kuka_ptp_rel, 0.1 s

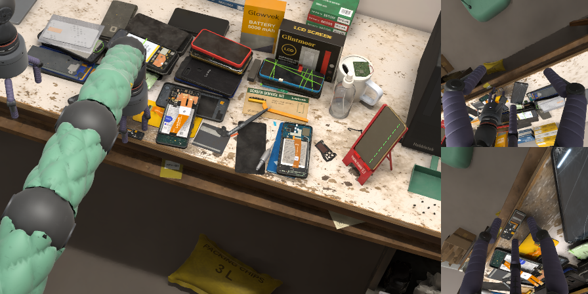R joints -2 74 9 40 -23 60 44, 715 -120 774, 0 0 -100, 50 87 0, 52. L joints -15 34 14 84 -24 56 30, 566 65 972, 0 0 -100, 0 100 0, 102. Torso joints 212. Camera -256 -566 2125, 59 14 -80, 31 -95 7

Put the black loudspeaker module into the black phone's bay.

R: GRIP(31.1)
